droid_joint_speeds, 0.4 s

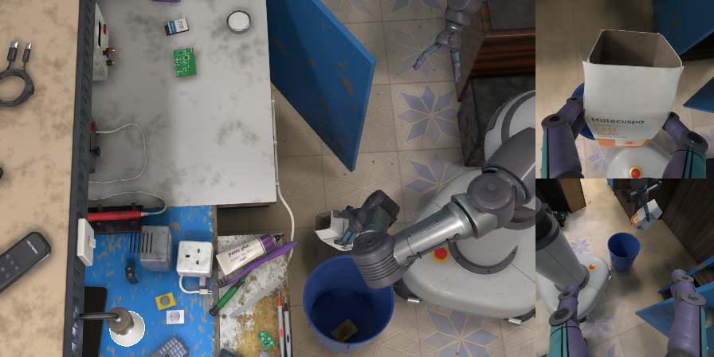R joints 115 32 32 97 5 -47 -41, 310 -73 722, -26 74 -62, 88 45 17, 83, tips 0 -50 96, 8 49 97, -8 49 97. L joints 76 71 51 121 23 61 26, 254 314 561, 35 27 -90, 56 -83 -3, 57, tips 0 35 96, 8 -33 97, -8 -33 97. Torso joints 126. Camera -49 838 2367, 27 -26 -93, -74 -67 -2

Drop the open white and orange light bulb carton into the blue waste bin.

[0.00, 0.00, 0.00, 0.00, 0.00, 0.00, 0.00, 0.00, 0.000, 0.000, 0.000, 0.000, 0.000, 0.000, 0.000, 0.000, 0.000, -0.69, -0.41, -0.16, -0.77, -0.52, -0.44, 0.63, 0.50, 0.000, 0.000, 0.000, 0.000, 0.000, 0.000, 0.000, 0.000, 0.000, 0.000]
